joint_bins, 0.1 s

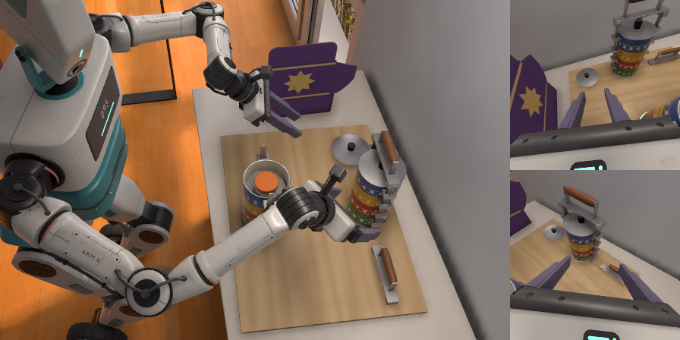R joints 79 28 -55 68 -106 70 -9, 709 -118 202, 52 45 -72, 66 -75 1, 118. L joints 77 35 -70 117 -140 98 75, 567 150 170, 71 9 -70, 11 -99 -1, 46. Torso joints 279. Base. Camera 529 -725 1176, -4 58 -81, 99 10 2

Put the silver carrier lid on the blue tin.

128 124 125 116 119 120 136 235 127 121 125 110 121 127 133 92 128 128 128 128
